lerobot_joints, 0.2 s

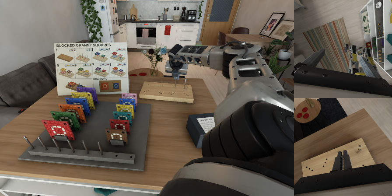R joints 112 83 -126 61 -112 59 -119, 391 -763 99, 16 -55 -82, -96 -29 0, 5. L joints 114 83 -83 127 -68 112 -132, 290 330 241, 0 0 -100, 0 -100 0, 110. Torso joints 406. Base. Head -53 34. Camera 93 -71 448, 49 -66 -56, -80 -60 0
{"right_j1.pos": 112.0, "right_j2.pos": 82.5, "right_j3.pos": -125.8, "right_j4.pos": 60.5, "right_j5.pos": -111.6, "right_j6.pos": 58.7, "right_j7.pos": -119.1, "right_grip.pos": 4, "left_j1.pos": 113.8, "left_j2.pos": 82.9, "left_j3.pos": -83.2, "left_j4.pos": 126.9, "left_j5.pos": -68.3, "left_j6.pos": 111.9, "left_j7.pos": -131.6, "left_grip.pos": 100, "t1.pos": 406.3, "forward.pos": 0.0, "left.pos": 0.0, "turn_left.pos": 0.0, "pan.pos": -53.4, "tilt.pos": 34.1}

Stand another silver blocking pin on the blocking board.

{"right_j1.pos": 111.3, "right_j2.pos": 82.4, "right_j3.pos": -126.0, "right_j4.pos": 60.4, "right_j5.pos": -111.4, "right_j6.pos": 58.1, "right_j7.pos": -118.8, "right_grip.pos": 0, "left_j1.pos": 113.8, "left_j2.pos": 83.0, "left_j3.pos": -83.2, "left_j4.pos": 126.9, "left_j5.pos": -68.3, "left_j6.pos": 111.9, "left_j7.pos": -131.6, "left_grip.pos": 100, "t1.pos": 406.3, "forward.pos": 0.0, "left.pos": 0.0, "turn_left.pos": 0.0, "pan.pos": -53.3, "tilt.pos": 34.1}
